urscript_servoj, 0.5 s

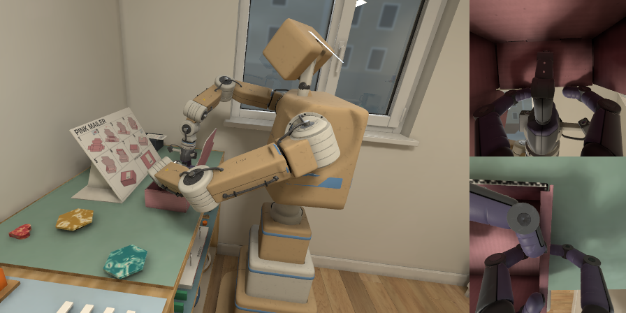R joints 104 1 -121 79 -61 12 -99, 447 -107 29, 9 -1 -100, -4 -100 1, 4, tips 0 -14 129, 0 7 130. L joints 62 10 -74 62 -35 28 -48, 446 -105 89, -3 -96 -27, 100 -4 0, 44, tips 0 30 130, 0 -31 130. Torso joints 482. Base. Camera 181 823 530, 5 -93 -37, -99 -9 8
servoj([1.8126, 0.0215, -2.1139, 1.3820, -1.0685, 0.2169, -1.7217]) # right
rq_move(247) # right
set_thumb([0.000, -0.014, 0.129]) # right
set_index([0.000, 0.007, 0.130]) # right
servoj([1.0800, 0.1798, -1.2911, 1.0741, -0.6142, 0.4893, -0.8395]) # left
rq_move(165) # left
set_thumb([0.000, 0.030, 0.130]) # left
set_index([0.000, -0.031, 0.130]) # left
set_torso([0.482])
set_base([0.000, 0.000, 0.0000])

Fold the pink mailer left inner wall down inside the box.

servoj([1.8197, 0.0267, -2.1082, 1.3942, -1.0713, 0.2164, -1.7163]) # right
rq_move(162) # right
set_thumb([0.000, -0.038, 0.131]) # right
set_index([0.000, 0.033, 0.130]) # right
servoj([1.1723, 0.3449, -1.2752, 1.2601, -0.7344, 0.4527, -0.8004]) # left
rq_move(167) # left
set_thumb([0.000, 0.031, 0.130]) # left
set_index([0.000, -0.030, 0.131]) # left
set_base([0.000, 0.000, -0.0001])
